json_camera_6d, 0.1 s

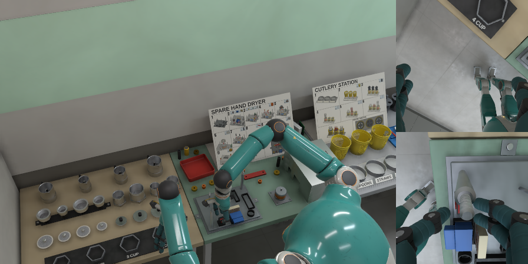R 99 350 1718, 2 73 69, -35 -64 69, 30, tips 0 -24 146, 12 23 146, -12 23 147. L -92 361 1473, 1 74 68, 59 -55 59, 126, tips 0 75 145, 12 -74 147, -12 -74 147. Base. Camera 2346, -1 -74 -68
{"right": {"position": [0.099, 0.350, 1.718], "rotation": [-0.935, 0.258, -0.242, -0.353, -0.636, 0.686], "gripper": 0.030, "thumb": [0.000, -0.024, 0.146], "index": [0.012, 0.023, 0.146], "middle": [-0.012, 0.023, 0.147]}, "left": {"position": [-0.092, 0.361, 1.473], "rotation": [-0.809, -0.392, 0.438, 0.588, -0.551, 0.592], "gripper": 0.126, "thumb": [0.000, 0.075, 0.145], "index": [0.012, -0.074, 0.147], "middle": [-0.012, -0.074, 0.147]}, "base": [0.000, 0.000, 0.000]}

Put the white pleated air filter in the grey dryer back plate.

{"right": {"position": [0.117, 0.307, 1.704], "rotation": [-0.873, 0.349, -0.342, -0.488, -0.593, 0.641], "gripper": 0.030, "thumb": [0.000, -0.024, 0.146], "index": [0.012, 0.023, 0.146], "middle": [-0.012, 0.023, 0.147]}, "left": {"position": [-0.092, 0.361, 1.473], "rotation": [-0.809, -0.392, 0.438, 0.588, -0.551, 0.592], "gripper": 0.126, "thumb": [0.000, 0.075, 0.145], "index": [0.012, -0.074, 0.147], "middle": [-0.012, -0.074, 0.147]}, "base": [0.000, 0.000, 0.000]}
